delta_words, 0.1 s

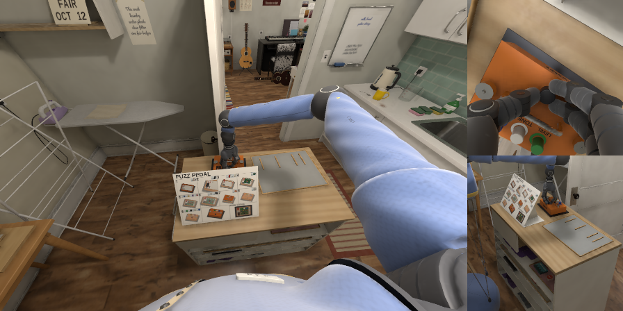R -23 792 651, 3 100 1, -86 3 -51, 10, tips 0 -18 176, 15 14 177, -15 16 177. Base. Camera 874, 0 73 69, 100 0 0

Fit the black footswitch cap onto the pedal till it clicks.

R down 1 tipaway 0 close 10t500499500i500501500m500501500 B500500500
